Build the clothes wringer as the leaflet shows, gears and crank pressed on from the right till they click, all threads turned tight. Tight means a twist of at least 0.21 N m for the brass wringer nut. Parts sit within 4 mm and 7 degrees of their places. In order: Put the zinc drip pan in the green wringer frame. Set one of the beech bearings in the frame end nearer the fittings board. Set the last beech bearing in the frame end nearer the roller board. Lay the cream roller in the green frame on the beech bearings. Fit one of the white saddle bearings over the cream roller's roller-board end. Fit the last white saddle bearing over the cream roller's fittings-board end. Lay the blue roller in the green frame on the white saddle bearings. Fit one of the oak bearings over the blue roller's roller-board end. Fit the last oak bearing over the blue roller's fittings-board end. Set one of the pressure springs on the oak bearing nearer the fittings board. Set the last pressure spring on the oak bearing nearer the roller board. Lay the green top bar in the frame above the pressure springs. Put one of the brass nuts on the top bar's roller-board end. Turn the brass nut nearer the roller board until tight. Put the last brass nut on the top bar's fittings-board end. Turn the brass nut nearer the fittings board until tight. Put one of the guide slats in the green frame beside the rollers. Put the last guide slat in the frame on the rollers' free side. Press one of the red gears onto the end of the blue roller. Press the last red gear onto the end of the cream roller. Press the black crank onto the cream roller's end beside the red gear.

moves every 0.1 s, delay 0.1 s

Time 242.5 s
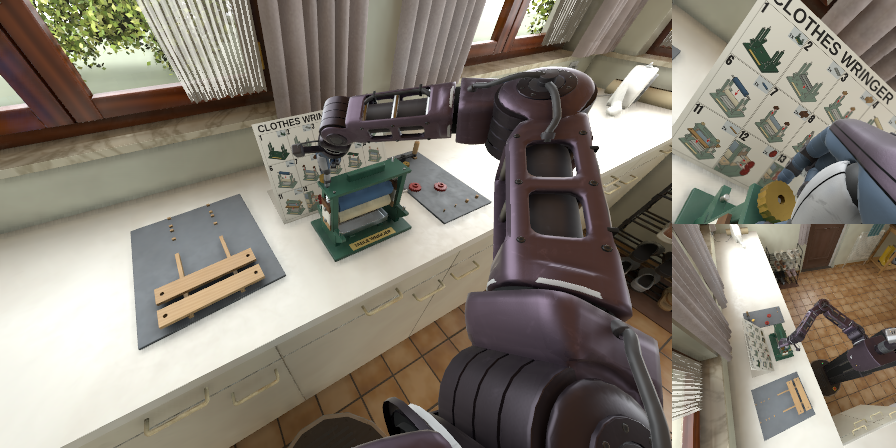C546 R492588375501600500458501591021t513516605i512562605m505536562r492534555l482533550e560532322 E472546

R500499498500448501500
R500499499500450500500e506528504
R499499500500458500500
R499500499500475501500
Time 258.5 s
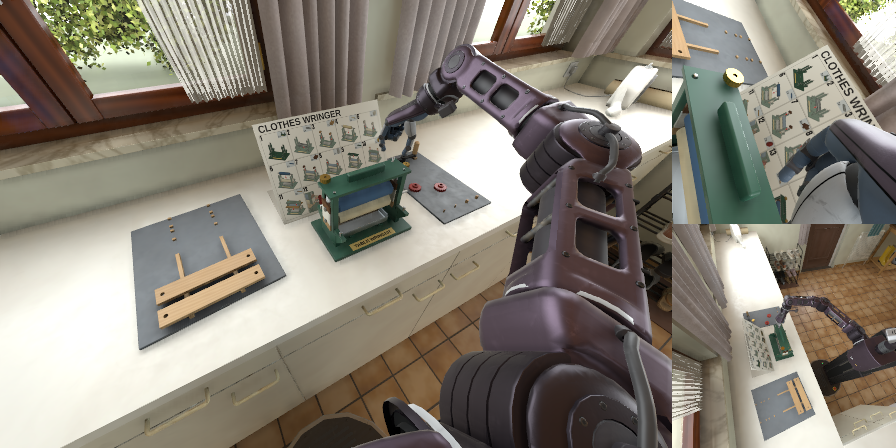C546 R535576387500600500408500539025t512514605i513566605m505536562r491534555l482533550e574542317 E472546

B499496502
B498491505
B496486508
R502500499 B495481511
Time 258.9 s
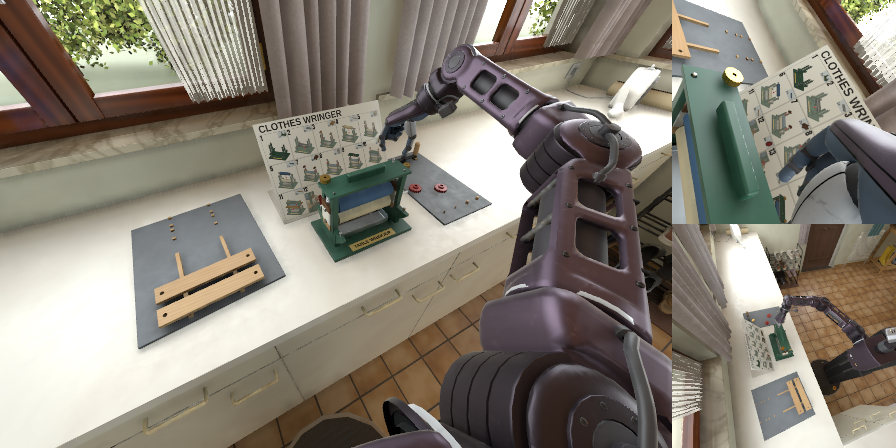C546 R536576387500600500408500539025t512514605i513566605m505536562r491534555l482533550e575542317 E472546

B493477513
B493472515
B492468518
B491464521
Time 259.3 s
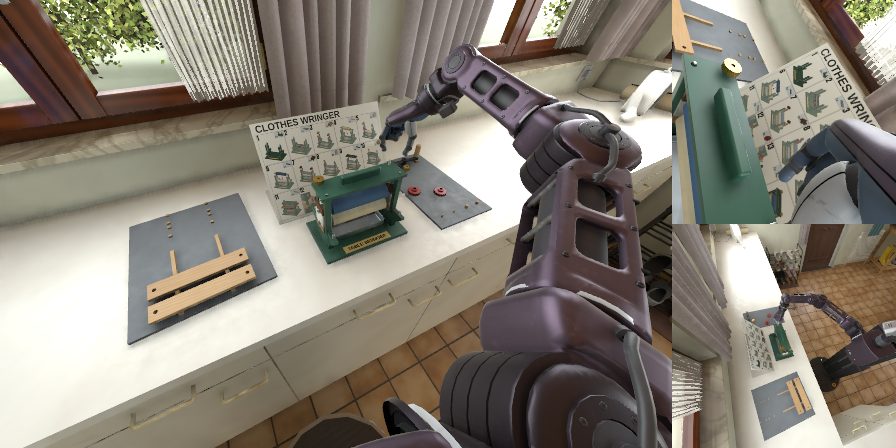C546 R536576387500600500408500539025t512514605i513566605m505536562r491534555l482533550e575542317 E472546

B489460523
B489456524
B488452527
B488449529
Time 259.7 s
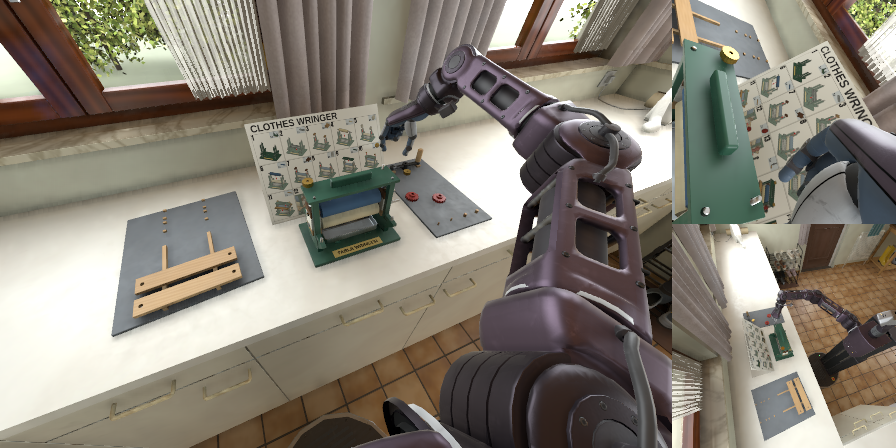C546 R536576387500600500408500539025t512514605i513566605m505536562r491534555l482533550e575543317 E472546

B487447531
B486444532
B485441533
B485439534
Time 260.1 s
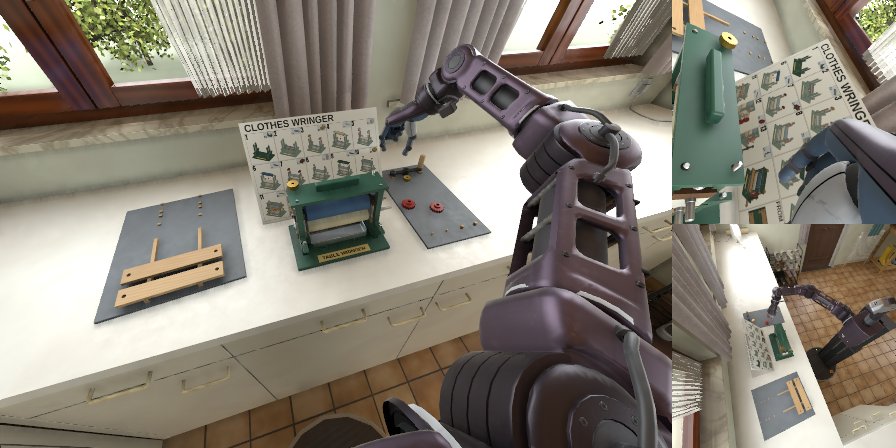C546 R536576387500600500408500539025t512514605i513566605m505536562r491534555l482533550e575542317 E472546

B485437535
R500500499 B485437536
B484435537
B484435537
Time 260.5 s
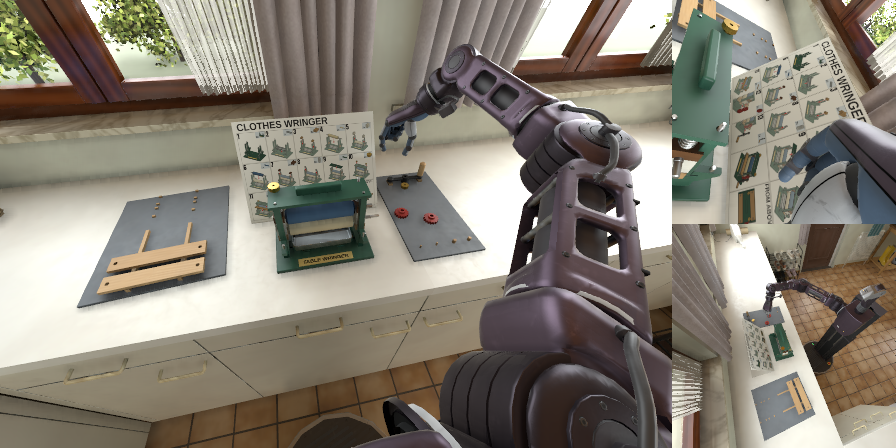C546 R536576386500600500408500539025t512514605i513566605m505536562r491534555l482533550e575542317 E472546

B484435536
B484434537
B485436536
B485437536
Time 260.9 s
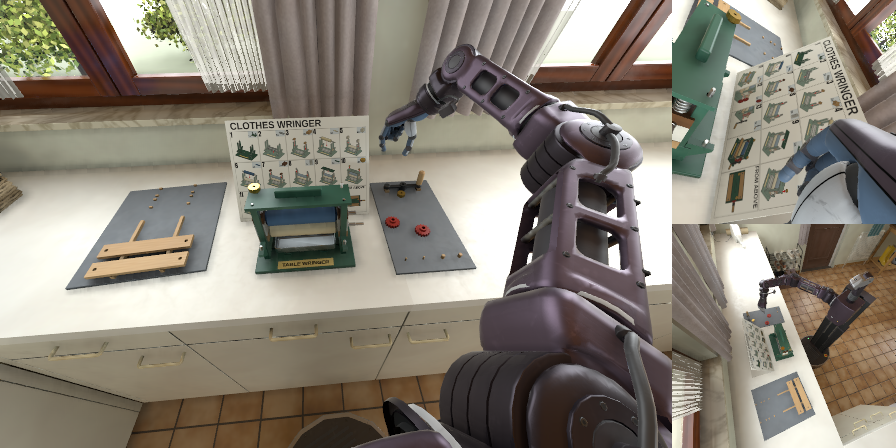C546 R535576386500600500408500539025t512514605i513566605m505536562r491534555l482533550e574542317 E472546

B485437536
B485439535
B486442532
B486445531
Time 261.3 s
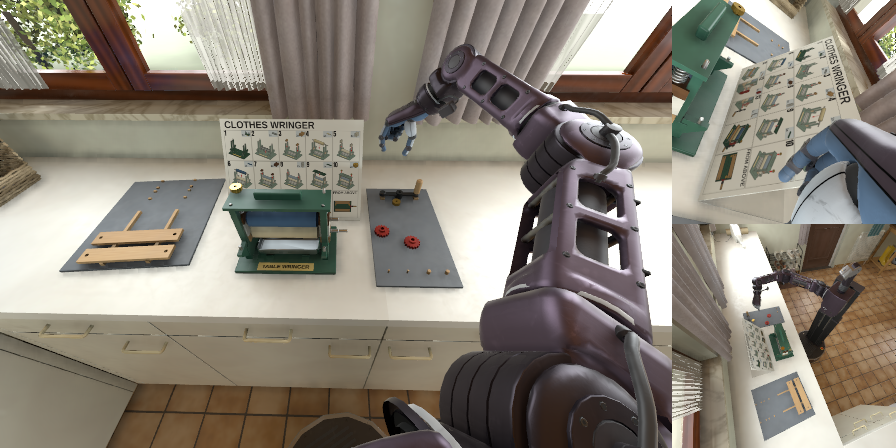C546 R535576386500600500408500539025t512514605i513566605m505536562r491534555l482533550e574542317 E472546

B487447530
B488450529
B489453526
B489457524
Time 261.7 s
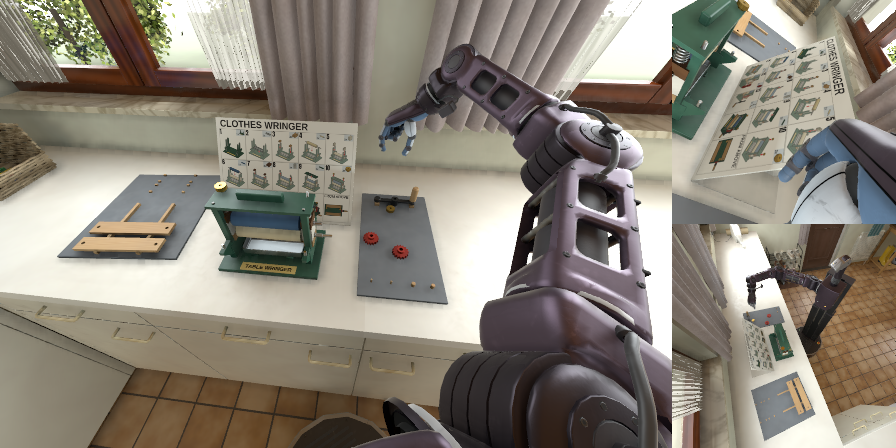C546 R535576386500600500408500539025t512514605i513566605m505536562r491534555l482533550e574542316 E472546

B489460523
B490464521
B492469518
B493473515
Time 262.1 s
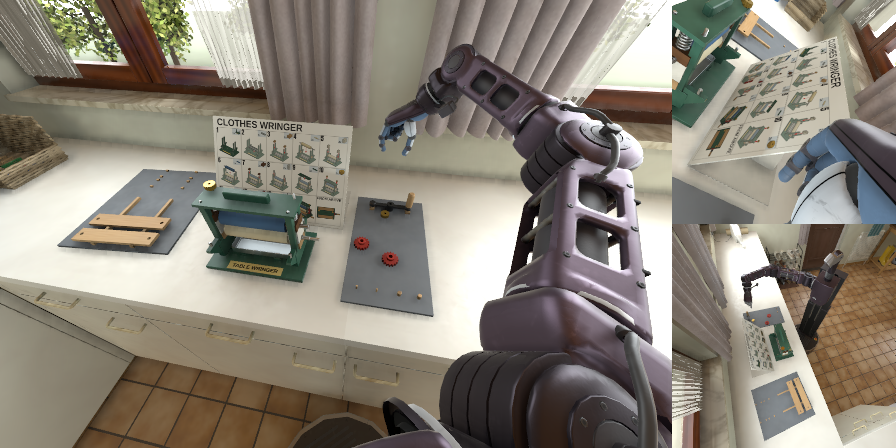C546 R535576386500600500408500539025t512514605i513566605m505536562r491534555l482533550e574542317 E472546

B494477513
B495482510
B497487507
B498492504
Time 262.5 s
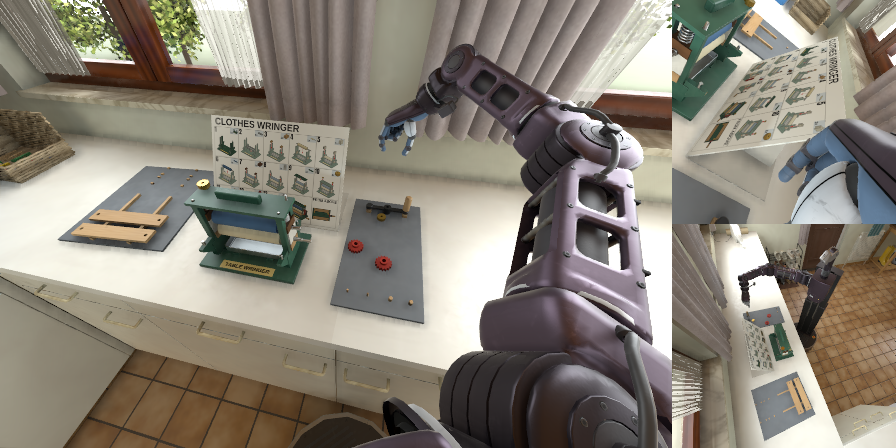C546 R535576386500600500408500539025t512514605i513566605m505536562r491534555l482533550e574542316 E472546

hold
hold
hold
R499514499
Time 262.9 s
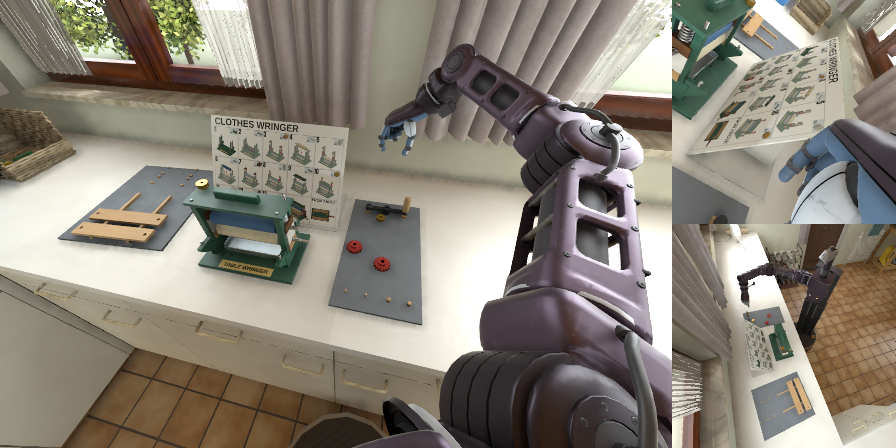C546 R535576386500600500408500539025t512514605i513566605m505536562r491534555l482533550e575542317 E472546

R500531499
R500549499
R499558499
R498565499
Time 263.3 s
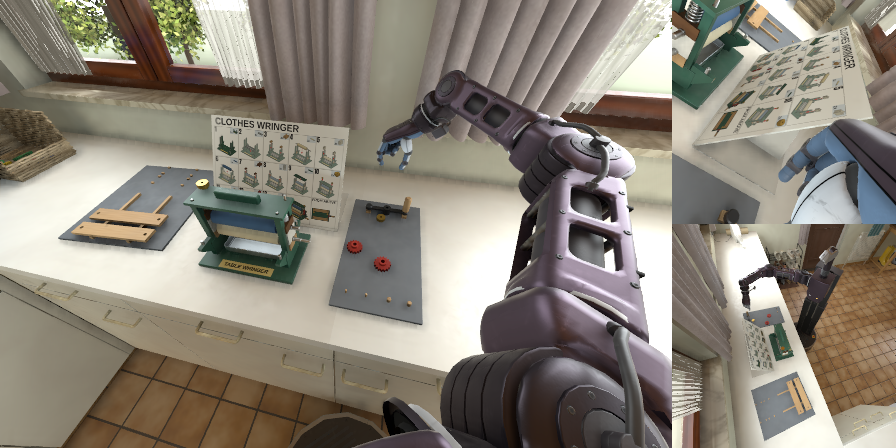C546 R535592386500600500408500539025t512514605i513566605m505536562r491534555l482533550e576549316 E472546

R498565499e497522504
R499563499e494521503
R499559499e491523505
R499549498e491522505
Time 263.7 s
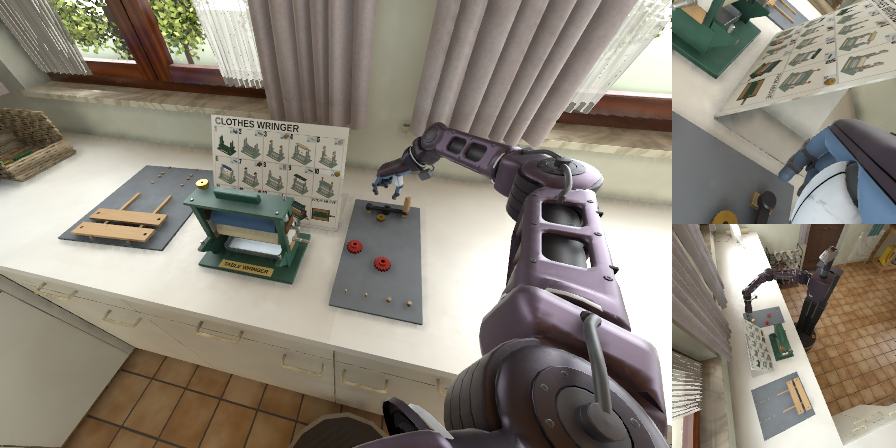C546 R535617387500600500408500539025t512514605i513566605m505536562r491534555l482533550e574558318 E472546

R499535498e492515504
R499518498e495508503
R500506499e497503502
Re499501501
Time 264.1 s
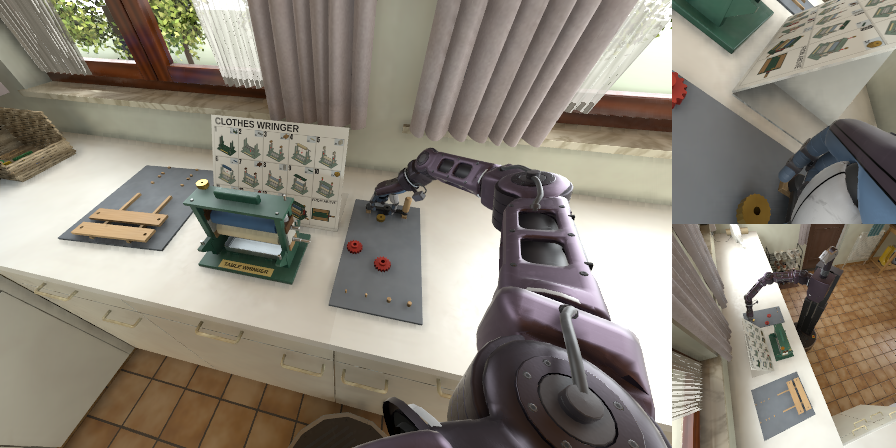C546 R535627386500600500408500539025t512514605i513566605m505536562r491534555l482533550e572562319 E472546

hold
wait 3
R499498499
hold
hold
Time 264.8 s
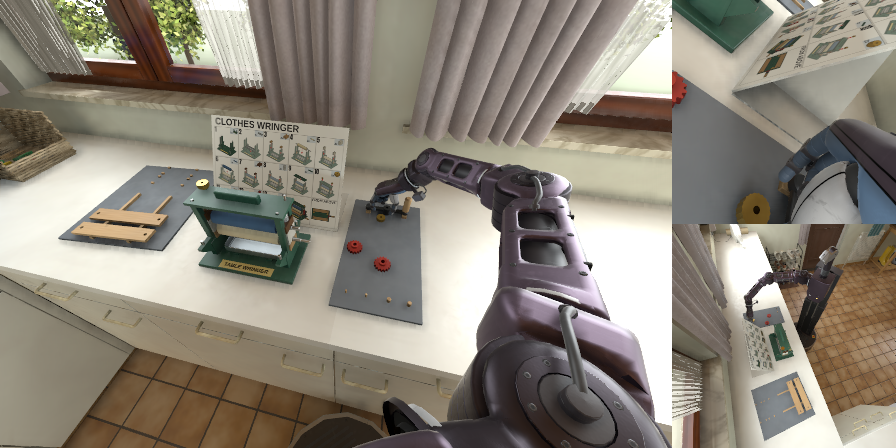C546 R535626387500600500408500539025t512514605i513566605m505536562r491534555l482533550e572561319 E472546

hold
R499508499500499500500
R499517499
R499521499
R499518499t500507500i500494500
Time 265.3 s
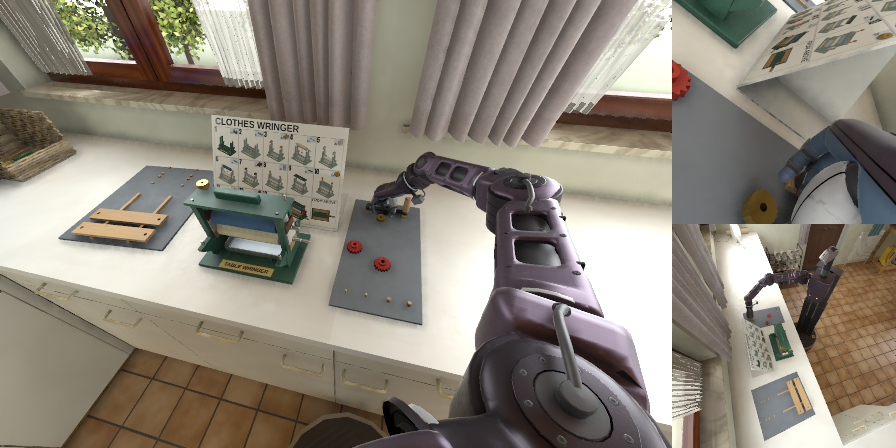C546 R535632387500600500408500538025t512514605i513566605m505536562r491534555l482533550e570565319 E472546

R499511499t500512500i500488500
Rt500507500i500492500
Rt501507499i501494499m500500499l500500499
Rt501511497i501490497m500500498r500500498l500500498
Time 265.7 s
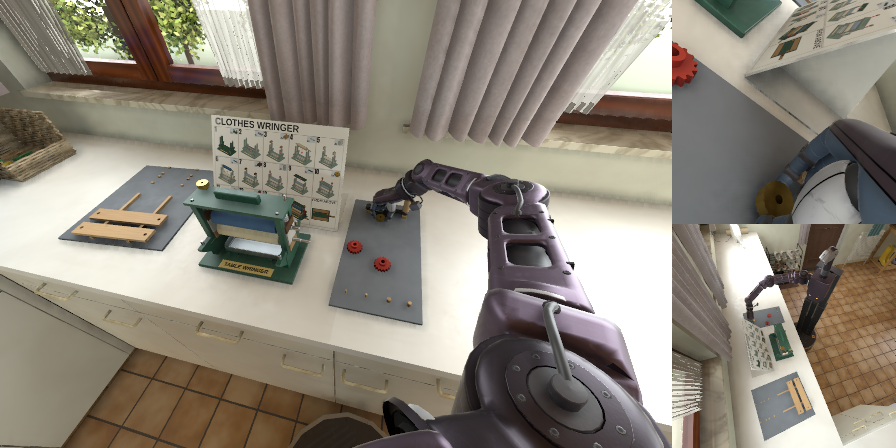C546 R535635387500600500408500538013t513521605i513558606m506536562r491534555l482533550e568566320 E472546

Rt501518494i502484494m500500497l501500498
Rt501516495m500500497r500500498l501501498
Rt501517495i503483495m500500497r500500498l501501498
Rm500500497r500500498
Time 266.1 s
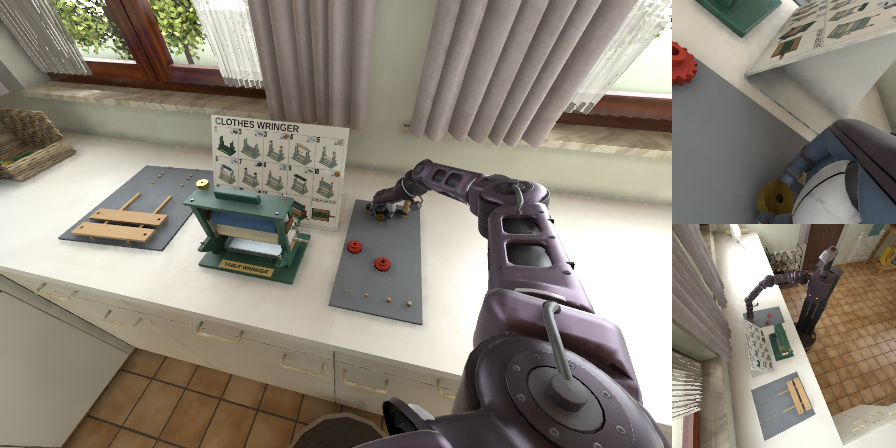C546 R535635387500600500408500538011t513523604i513556605m506536559r491534553l482534547e568566320 E472546

Rr500500498l500500498
Rm500500497r500500498l500500498
hold
R499491498m500500498r500500498l500500498
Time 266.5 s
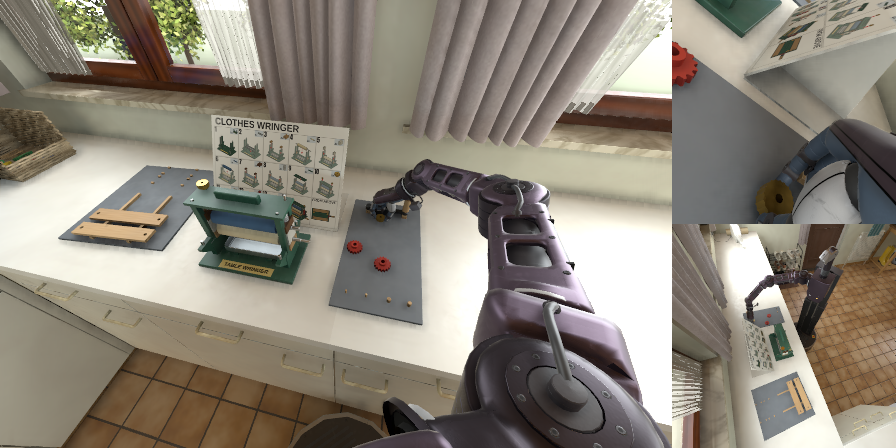C546 R535635387500600500408500538011t512523604i513556605m506537555r492534550l482534545e568566320 E472546

R499477498
R494464496500499500500m500501498r500501498l500501498
R486459493500497500500
R475457488500496500500
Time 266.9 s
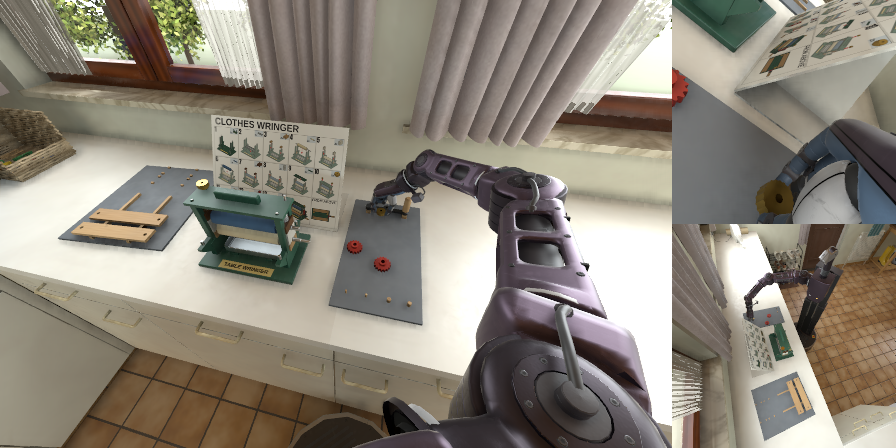C546 R533624386500600500407500537011t512523604i513556605m506537553r492535548l482535543e572561319 E472546

R465457484500494500500
R457456480500492500500t502518494r500501499e501479501
R455456479499491500500
R454456478499492500500
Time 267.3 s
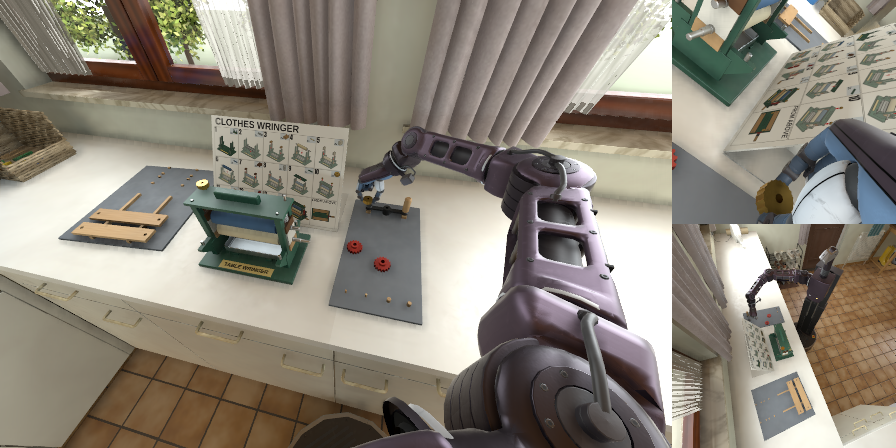C546 R518607380500600500404500528011t513524604i513557605m506537553r492536547l482535543e573553318 E472546

R453456478500492500500
R454456478500491500500e485480507
R454456479500491500500e481479508
R453457478500491500500e478479508
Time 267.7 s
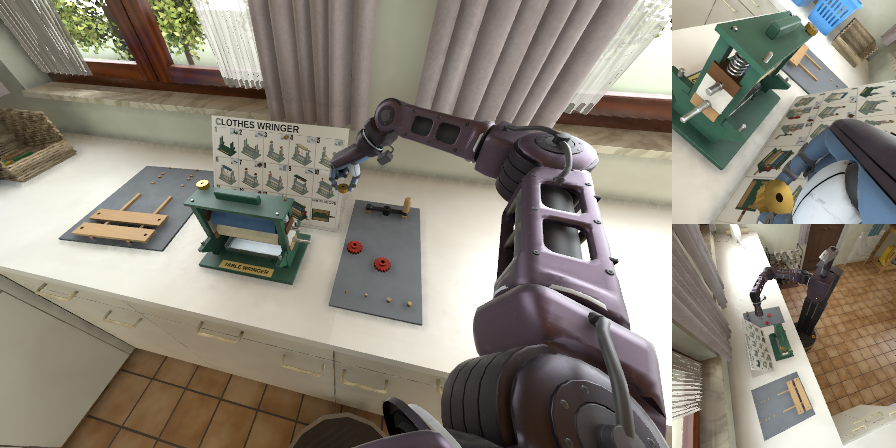C546 R500590372501600500401501517011t513524604i513557605m506537553r492536547l482535543e567545321 E472546

R451459478500490501500e474481509
R450468477500488501500e469483510
R449480476499485500500
R454492478500485500500
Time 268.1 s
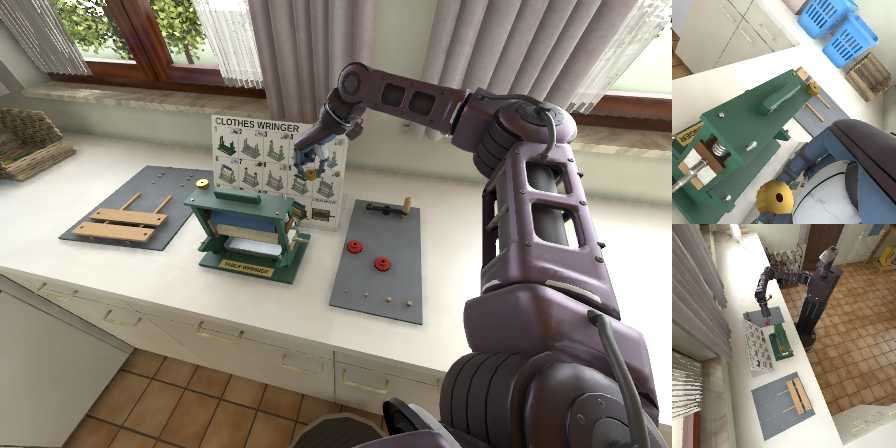C546 R481577363500600500400500501011t513524604i513557605m506537553r492536547l482535543e556538325 E472546

R463501482500487500500
R477509488500491500500
R489516493t503517495i502482494
R497516497
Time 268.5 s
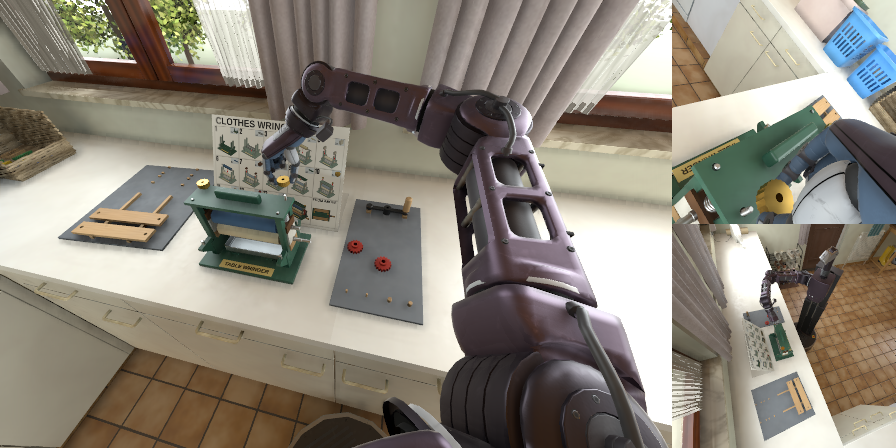C546 R470580359501600500401501487011t513524604i513557605m506537553r492536547l482535543e548540327 E472546

R499510498500500501500
hold
hold
hold
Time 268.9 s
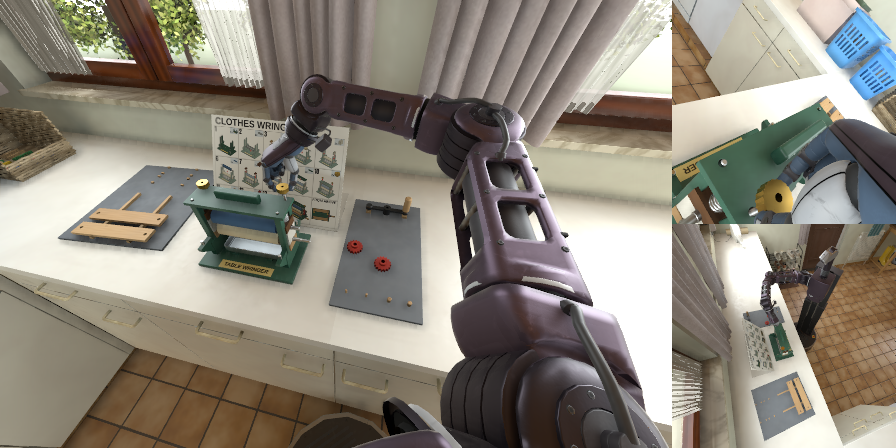C546 R470583358500600499401500487011t514524604i513557605m506537553r492536547l482535543e548541328 E472546

R500499499
Rt500517494
R500501499
R500503499
R500505499
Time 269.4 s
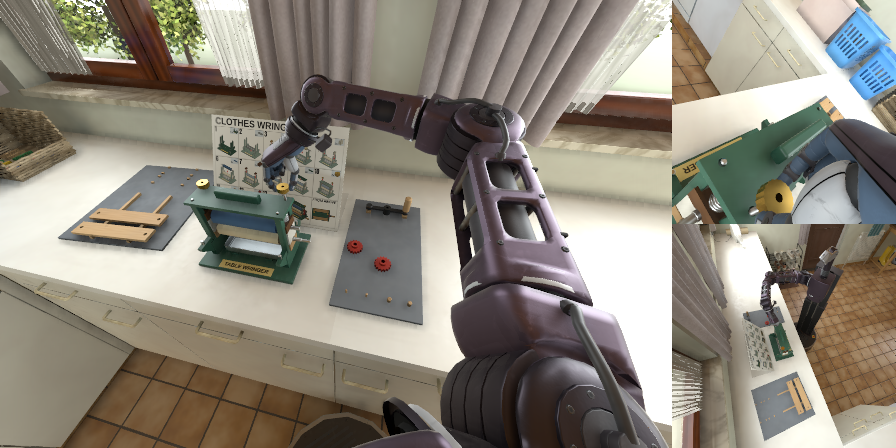C546 R470583359500600499401500487011t514524604i513557605m506537553r492536547l482535543e548542328 E472546

R501505500
R500504499
R500502499
R499502498
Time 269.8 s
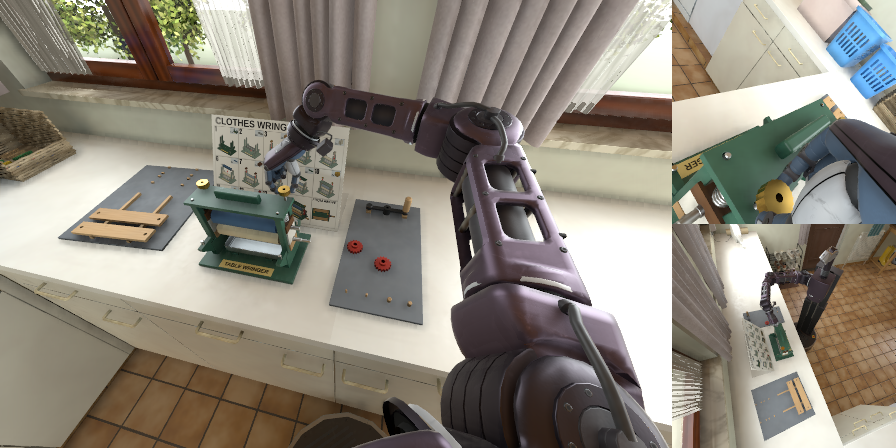C546 R470585359500600499401500487011t513524604i513557605m506537553r492536547l482535543e548543328 E472546

R500502498
R500503498
R500503499
R500504499
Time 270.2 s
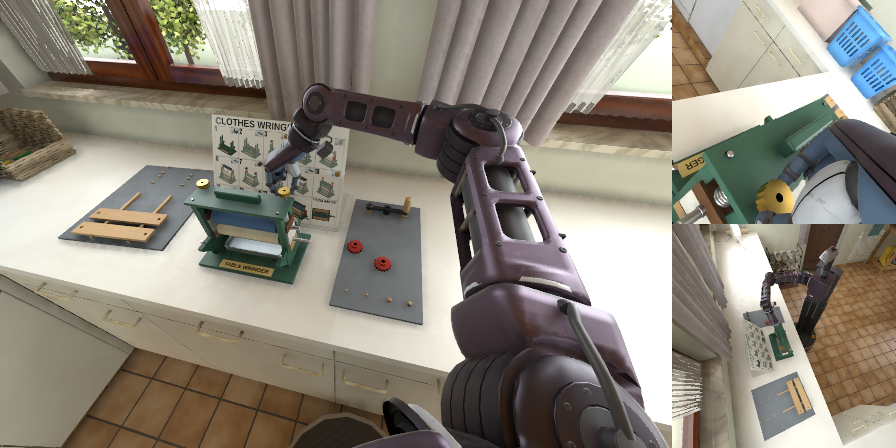C546 R471586359500600499401500487011t513524604i513557605m506537553r492536547l482535543e548543328 E472546

R500504499t500516495
hold
R500500499
hold
hold
